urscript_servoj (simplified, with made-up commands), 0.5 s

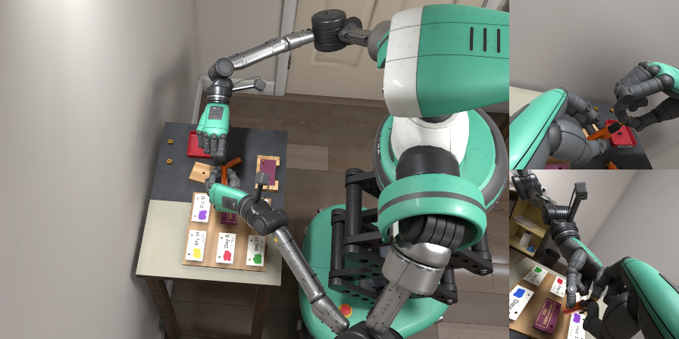R joints 64 42 -59 91 121 -58 -62, 504 -24 850, -9 47 -88, 5 88 47, 0, tips 18 36 106, 19 54 108, 7 43 73, -10 41 65, -21 39 58. L joints 28 44 -45 121 18 -31 99, 497 0 821, 15 -87 -46, -98 -17 0, 10, tips 15 -31 126, 24 -57 126, 5 -56 126, -10 -43 57, -21 -39 54. Torso joints 181. Base. Camera 381 687 1988, 3 -52 -85, -99 -11 4
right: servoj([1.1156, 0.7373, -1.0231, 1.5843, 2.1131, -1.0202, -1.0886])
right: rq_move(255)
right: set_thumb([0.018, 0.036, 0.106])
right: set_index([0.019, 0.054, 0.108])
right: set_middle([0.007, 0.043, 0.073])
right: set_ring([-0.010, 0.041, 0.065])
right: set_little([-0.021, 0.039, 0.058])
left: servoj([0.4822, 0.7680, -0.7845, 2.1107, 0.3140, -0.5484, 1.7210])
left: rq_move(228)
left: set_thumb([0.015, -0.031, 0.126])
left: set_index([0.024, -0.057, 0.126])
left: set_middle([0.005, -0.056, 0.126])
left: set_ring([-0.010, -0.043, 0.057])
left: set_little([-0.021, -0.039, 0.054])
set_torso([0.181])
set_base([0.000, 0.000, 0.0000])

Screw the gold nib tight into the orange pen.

right: servoj([1.2913, 0.9627, -1.3175, 1.9348, 1.5618, -0.5482, 0.1453])
right: set_thumb([0.019, 0.051, 0.098])
right: set_index([0.022, 0.039, 0.098])
right: set_middle([0.007, 0.043, 0.067])
right: set_ring([-0.010, 0.040, 0.059])
right: set_little([-0.020, 0.040, 0.055])
left: servoj([0.4832, 0.7698, -0.7819, 2.1157, 0.3145, -0.5523, 1.7224])
left: rq_move(255)
left: set_thumb([0.017, -0.056, 0.117])
left: set_index([0.021, -0.047, 0.122])
left: set_middle([0.005, -0.044, 0.119])
left: set_ring([-0.010, -0.042, 0.057])
set_torso([0.180])
